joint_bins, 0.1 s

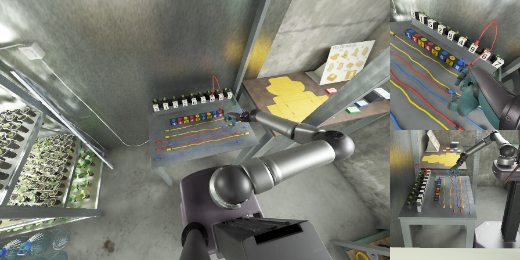R joints 84 82 58 97 -43 26 -31, 483 -197 70, -7 30 -95, 97 22 0, 11, tips 18 28 106, 18 65 108, 6 43 75, -10 40 66, -21 39 59. Torso joints 743. Base. Head -12 58. Camera 9 137 854, 52 -11 -85, -21 -98 0

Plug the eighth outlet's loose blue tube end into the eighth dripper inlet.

128 131 126 127 129 125 129 30 128 128 128 128 128 128 128 128 128 128 128 128 128 128 128 128 128 128 128 128 128
